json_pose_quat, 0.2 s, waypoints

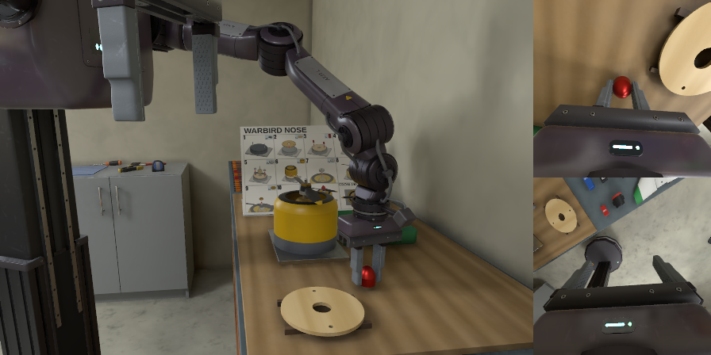R 420 -294 370, 0 0 -100, 0 -100 0, 110. L 577 103 37, 0 0 -100, -82 -57 0, 32. Base. Camera 592 -578 374, -29 93 -21, 95 30 -1
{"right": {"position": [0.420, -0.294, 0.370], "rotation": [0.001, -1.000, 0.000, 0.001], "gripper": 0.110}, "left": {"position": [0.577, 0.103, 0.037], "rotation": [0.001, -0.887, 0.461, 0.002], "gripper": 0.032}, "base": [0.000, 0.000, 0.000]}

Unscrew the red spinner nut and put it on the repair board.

{"right": {"position": [0.420, -0.293, 0.370], "rotation": [0.000, -1.000, 0.000, 0.000]}, "left": {"position": [0.577, 0.104, 0.028], "rotation": [0.001, -0.888, 0.460, 0.001], "gripper": 0.020}}
